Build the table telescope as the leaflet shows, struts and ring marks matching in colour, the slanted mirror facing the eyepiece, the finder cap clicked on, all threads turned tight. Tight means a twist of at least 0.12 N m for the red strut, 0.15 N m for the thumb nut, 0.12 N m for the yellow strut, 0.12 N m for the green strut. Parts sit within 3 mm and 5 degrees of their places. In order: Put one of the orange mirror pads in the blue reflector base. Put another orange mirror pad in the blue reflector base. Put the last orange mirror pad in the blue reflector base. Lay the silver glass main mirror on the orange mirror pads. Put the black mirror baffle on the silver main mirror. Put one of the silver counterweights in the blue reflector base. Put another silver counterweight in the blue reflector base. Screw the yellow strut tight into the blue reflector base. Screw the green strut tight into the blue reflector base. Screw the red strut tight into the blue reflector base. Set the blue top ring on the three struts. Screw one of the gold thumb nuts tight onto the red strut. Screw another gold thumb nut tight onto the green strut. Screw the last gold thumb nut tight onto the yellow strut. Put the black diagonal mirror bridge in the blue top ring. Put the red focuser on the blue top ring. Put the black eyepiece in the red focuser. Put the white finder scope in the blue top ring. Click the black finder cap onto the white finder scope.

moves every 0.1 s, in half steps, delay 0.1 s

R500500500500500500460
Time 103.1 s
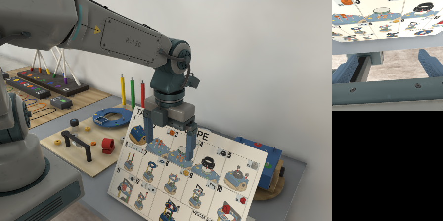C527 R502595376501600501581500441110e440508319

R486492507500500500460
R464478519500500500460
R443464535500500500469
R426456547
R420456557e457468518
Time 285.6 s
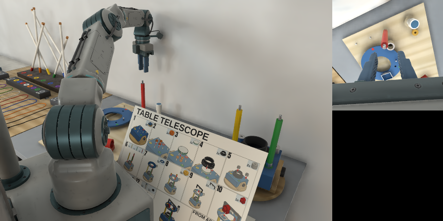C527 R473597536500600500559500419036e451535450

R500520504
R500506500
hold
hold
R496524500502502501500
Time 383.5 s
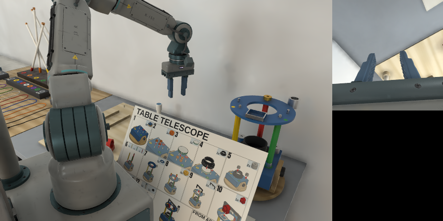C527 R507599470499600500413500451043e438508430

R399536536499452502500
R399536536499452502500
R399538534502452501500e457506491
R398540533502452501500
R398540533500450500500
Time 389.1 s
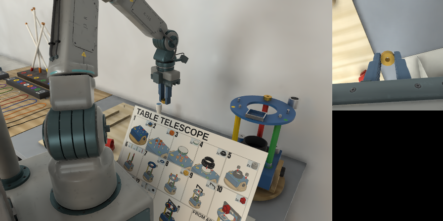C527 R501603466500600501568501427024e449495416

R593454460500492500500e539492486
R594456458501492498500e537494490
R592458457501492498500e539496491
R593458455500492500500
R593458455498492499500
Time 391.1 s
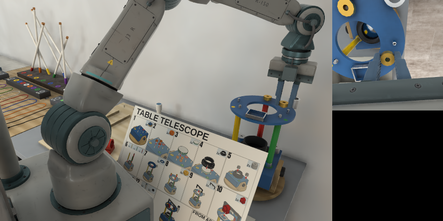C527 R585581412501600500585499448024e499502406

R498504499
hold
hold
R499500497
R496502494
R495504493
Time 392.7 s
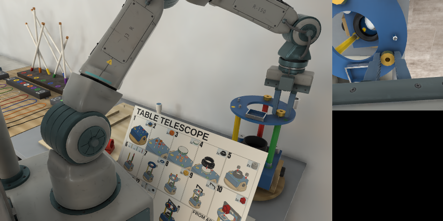C527 R582586409501600500585499448024e498502405

hold
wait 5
R500500500500508500500
R500500500500548500500
R500500500500592500500
R500500500500614500500
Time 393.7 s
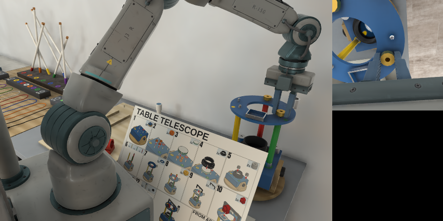C527 R583586409501600500571500430024e498502406

R502500501500618500500e496524538
R502500501500620500500
R502500501500620500500
R500500500500620500500e499528538
R502502501498620499500
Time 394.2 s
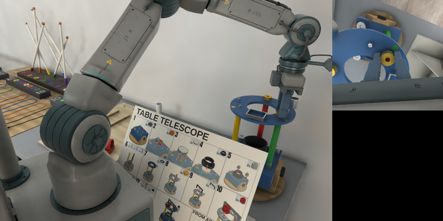C527 R583586409500600500472500404024e497507415

R502502501498620499500
R500500500500618500500e501532534
R500500500500618500500
R500500500498620499500
R500500500498620499500e505536530
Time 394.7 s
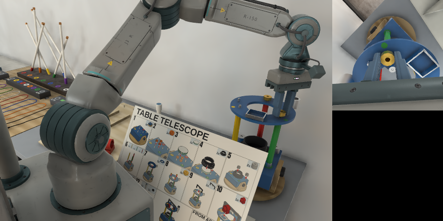C527 R582586409500600500402500480024e497516424

R500500500500620500500
R500500500498618499500
R500500500498618499500e507538526
R502500501500620500500
R502500501500620500500
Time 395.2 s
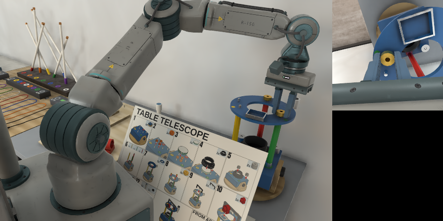C527 R582586409499600500437500577024e498524431

R500500500500620500500e507536517
R502500501498612499500
R502500501498570499500
R500500500500526500500
hold
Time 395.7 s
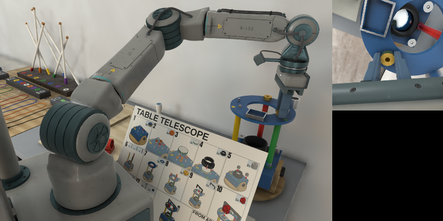C527 R582586409499600500517500599024e499532435

hold
R500500500500450500511e500490496
R500500500500400500500
R501500498502378501500
R501500498502378501500e497466480
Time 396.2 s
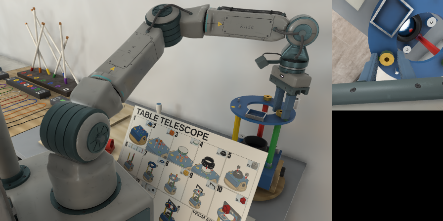C527 R582586409499600500472500596035e498530434

R501500498503376499500
R499500502501376498500
R500498500501376498500e494466477
R500500500500376500500
R500502500500376500500
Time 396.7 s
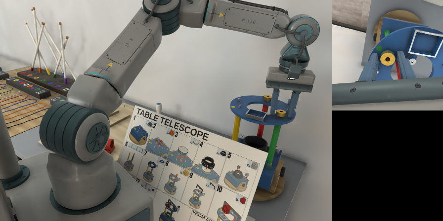C527 R583586409500600500401500517035e497520428

R500500500500378500500e499468470
R499498497500378500500
R500498500500376500500
R500498500500376500500e503472468
R500500500500376500500
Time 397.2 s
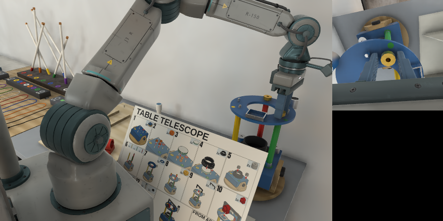C527 R583586409500600500442500418035e497511419

R500500500499378502500
R501500498499378502500e505476464
R501500498502376501500
R499500502502376501500e504480466
R500498500500376500500
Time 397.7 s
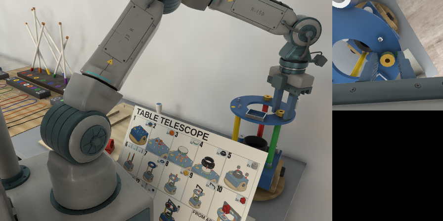C527 R583586409500600500549500413035e498505410

R500500500500378500500
R500500500500378500500e506484467
R500500500500376500500
R500500500502376501500
R501500498502378501500e508490471
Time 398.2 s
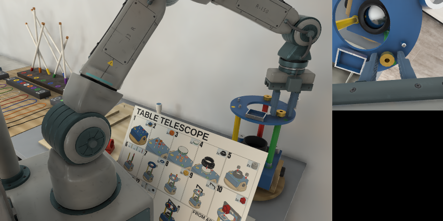C527 R583586410501600500600499506035e499500401

R501500498500378500500
R499500502500376500500
R497500501500376500500
R501498498500384500500
R500498500500426500500
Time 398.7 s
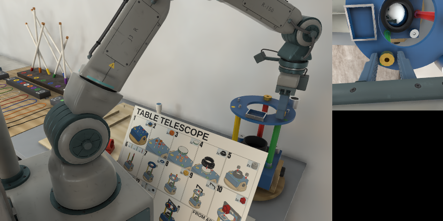C527 R583586409501600500539500592035e502498393

hold
R500502500500496500500
hold
hold
R500500500500550500481e495504518
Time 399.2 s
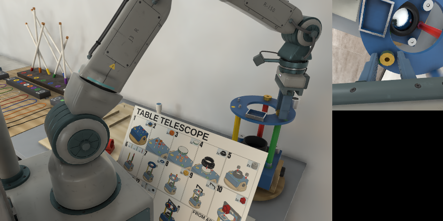C527 R583586409501600500517500599035e502497391

R500500500500600500500
R499500502500622500500
R499500502501624498500
R499500502499624497500e489510535
R499500502498624499500
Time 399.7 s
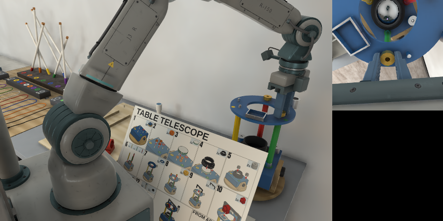C527 R583586409501600500588499547024e501498396

R502500501500624500500
R500498500500624500500e495514536
R500498500500624500500
R500498500498624499500
R500498500498622499500e496520538
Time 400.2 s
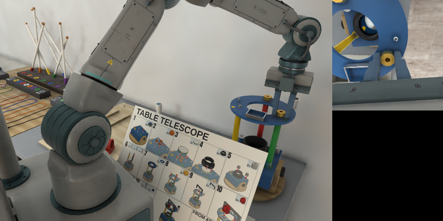C527 R582586409500600499580500441024e499502405

R502498501498622499500
R500498500498624499500
R500498500498624499500e497526537
R500498500498624499500
R500498500498624499500
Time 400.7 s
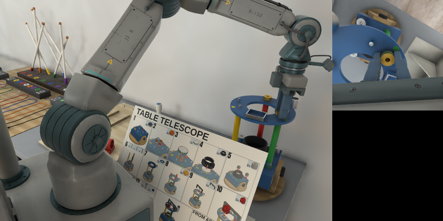C527 R582587409499600500482499402024e498507415

R500498500498624499500e500532536
R500498500499622502500
R500498500497622501500
R500498500498624499500e501534534
R500498500498624499500
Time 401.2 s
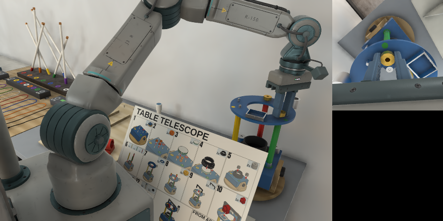C527 R582587409499600500404499474024e497515423

R500498500500624500500
R500498500500624500500e504536527
R502498501498624499500
R502498501498622499500
R500498500500622500500e505536521
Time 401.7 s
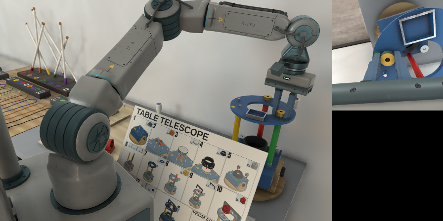C527 R583587409500600501435499576024e498525431

R500498500500624500500
R500498500498616499500
R500498500500574500500
R500498500500528500500e504512505
hold
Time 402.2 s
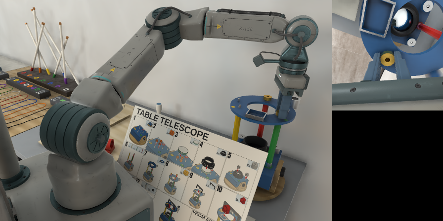C527 R583587409500600501517499599024e498532435

hold
R500498500500450500511
R500498500500400500500
R500500500500378500500e496466482
R501500498500376500500
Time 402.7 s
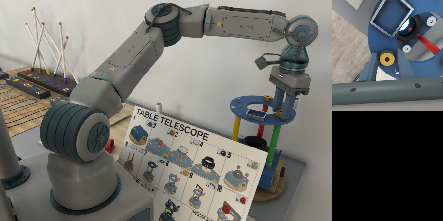C527 R583587409500600501472499596035e498529434

R501500498500376500500e497468480
R500498500500376500500
R500500500500376500500
R500500500500376500500e498466474
R498500499500378500500
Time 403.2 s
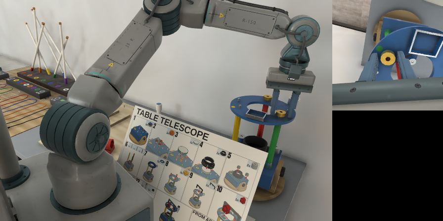C527 R583587409500600500401500516035e497520428

R498500499500378500500
R500498500500376500500e500470469
R501498498500376500500
R500500500500376500500
R500500500500378500500e503472468
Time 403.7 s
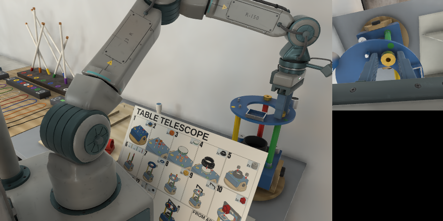C527 R583587409500600500442500418035e497512420

R500500500500378500500
R500500500500376500500
R500498500500376500500e505478464
R500498500500376500500
R499500502499376502500
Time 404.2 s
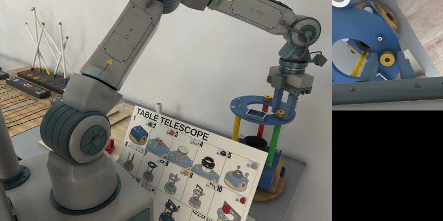C527 R583586409501600500548499413035e498505411

R500500500500378500500
R501500498502378501500e507484470
R499500497500376500500
R500500500500376500500
R500500500500378500500
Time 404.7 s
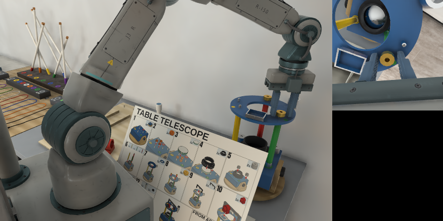C527 R583587409501600500600499506035e499500402

R500498500500378500500e507492472
R500500500500376500500
R500500500502376501500
R500500500502384501500
R500500500500426500500
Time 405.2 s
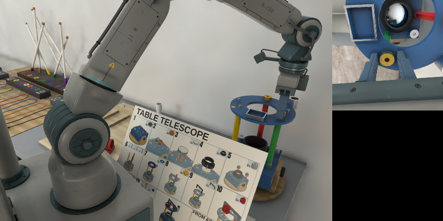C527 R583586409500600501539499592035e502498393

R499500502
R500500500500496500500
hold
hold
R500500500500550500481e494504520
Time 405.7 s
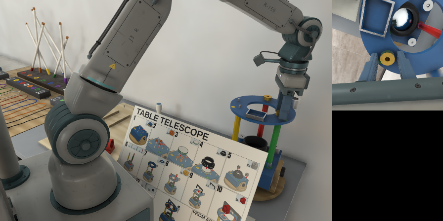C527 R583586409500600500517500599035e502497391

R500500500500600500500
R499500502498622499500
R499500502498624499500
R499500502498624499500
R500500500498624499500e492514537
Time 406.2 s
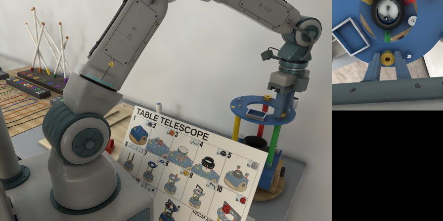C527 R583586409501600500588499547024e501499397

R500500500498624499500
R502500501498624499500
R502500501498624499500e494518538
R502500501498622499490
R502500501498622499500
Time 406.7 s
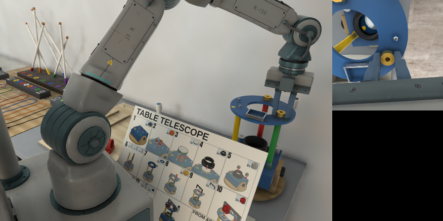C527 R582587409500600499581500441024e499502405

R502500501498624499500e496522538
R502500501498624499500
R502500501498624499500
R502500501498624499500e497528537
R502500501498624499500
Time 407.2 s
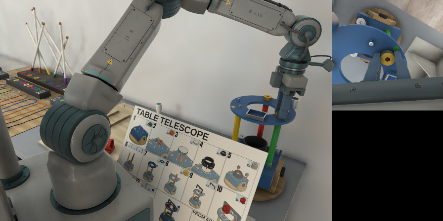C527 R582587409499600500482500402023e498508414

R502500501498622499500e499534538
R500500500497622501500
R500500500497624501500
R500500500497624501500e501534532
R500500500498624499500
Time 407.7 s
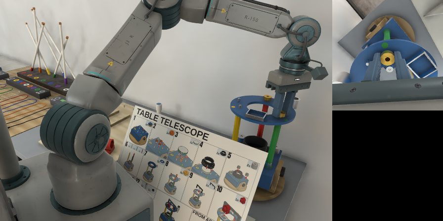C527 R582587409499600501404499474023e497515423

R500500500498624499500e504538531
R500500500500624500500
R500500500499624502500
R500500500499624502500e503538524
R500500500500622500500
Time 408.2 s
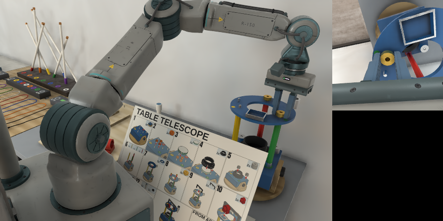C527 R583587409500600501435499576023e498524431

R500500500498622499500e505538521
R500500500497616501500
R500500500499574502500
R500500500500528500500
hold
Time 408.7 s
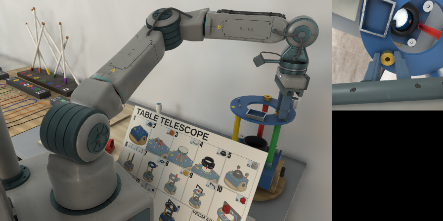C527 R583587409500600501517499599023e499533435

hold
R500500500500450500511e497490496
R500500500500400500500
R500500500500378500500e495468484
R500498500500378500500
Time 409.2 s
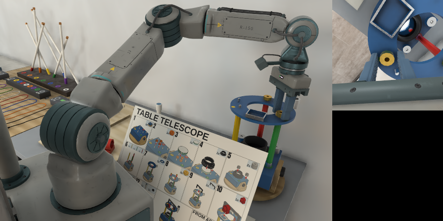C527 R583587409500600501472499596034e498530434

R500500500500376500500e495466479
R500500500500376500500
R501500498500376500500e497466476
R500498500500376500500
R500500500500378500500e498468474
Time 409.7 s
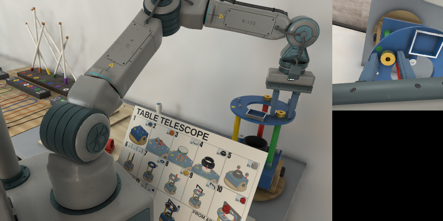C527 R583587409500600500401500516034e497521428

R500500500502378501500
R498500499502376501500e500468469
R500498500500376500500
R500500500500376500500
R500500500500376500500e503472468
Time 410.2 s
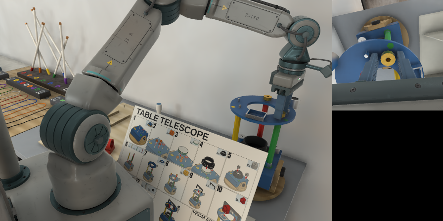C527 R583587409500600500442500418034e497512421

R501500498500378500500
R500498500500378500500
R500498500500376500500e505476464
R501500498500376500500
R498500499500378500500
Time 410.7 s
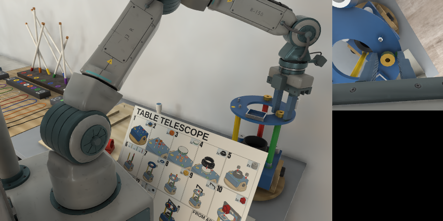C527 R583587409501600500549499413034e498505411

R500500500500378500500e506484467
R500500500500376500500
R499500502499376502500
R500498500501376503500
R501500498502378501500e508490471
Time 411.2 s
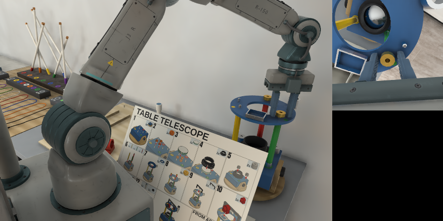C527 R583587410500600500600500506034e499501402

R500500500501378498500
R499500502500376500500
R500498500500376500500
R501500498502386501500e507494474
R498500499502426501500
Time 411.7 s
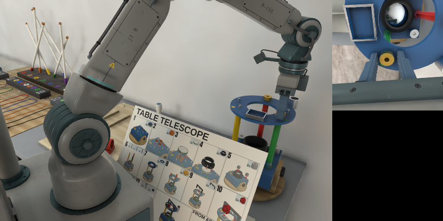C527 R583587409501600500539500592034e502498393

hold
hold
hold
R500500500498550499481
R500500500498600499500
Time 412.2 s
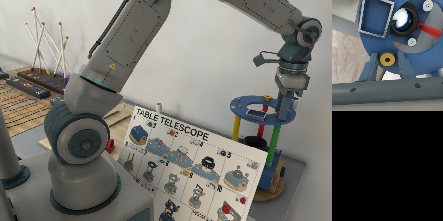C527 R583587409500600501521499598034e502498392

R499500502498622499500
R500500500498622499500e492512537
R500500500498624499500
R500500500498624499500
R500500500498624499500
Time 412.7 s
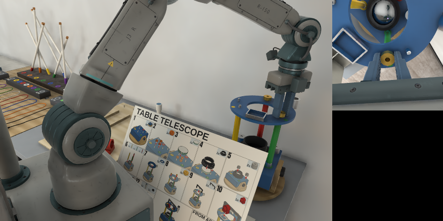C527 R583587409501600499597500526024e500500399

R500500500497624501500e496518538
R500500500497624501500
R500500500498622499500
R500500500498622499500e497520537
R500500500498624499500
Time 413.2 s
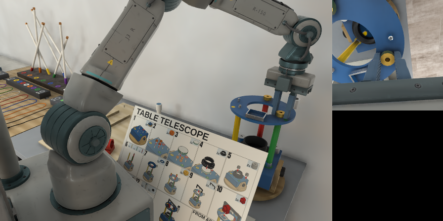C527 R582587409499600499566500425024e499503407

R500500500498624499500
R500500500498624499500e497528537
R502500501498624499500
R500500500498622499500
R500500500498622499500e499530538
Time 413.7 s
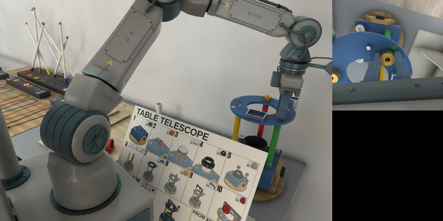C527 R582587409499600501460500408024e498510417

R502500501497624501500
R502500501497624501500
R500500500498624499500e500534531
R500500500498624499500
R502500501498624499500e502538530
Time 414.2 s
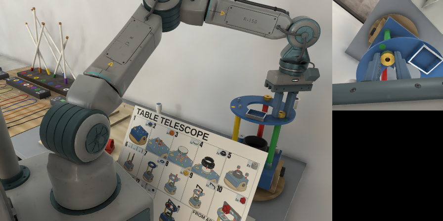C527 R582587409500600501400500496024e497518425

R502500501500622500500
R502500501500622500500e504538527
R502500501498624499500
R502500501498624499500
R500500500500624500500e506536519
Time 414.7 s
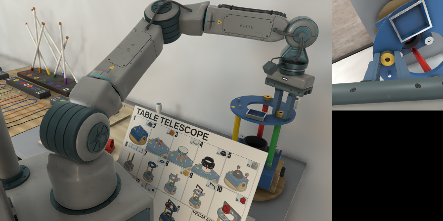C527 R583587409500600501453500588024e498527433

R500500500500616500500
R502500501498574499500
hold
R502500501500504500500
hold
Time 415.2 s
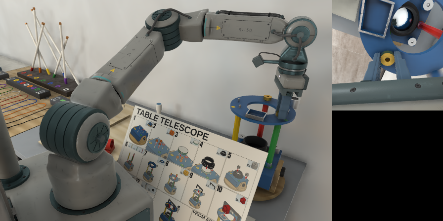C527 R583587409501600500518500598024e498533436

R500500500
hold
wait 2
R500500500499450502511
R500500500499402502500e497476487
R500500500500382500500
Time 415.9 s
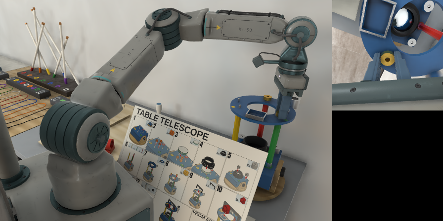C527 R582587409500600500505500600032e498532435

R500500500500380500500
R500500500500380500500e497466480
R501500498500380500500
R500500500500380500500
R498498499500380500500e498468474
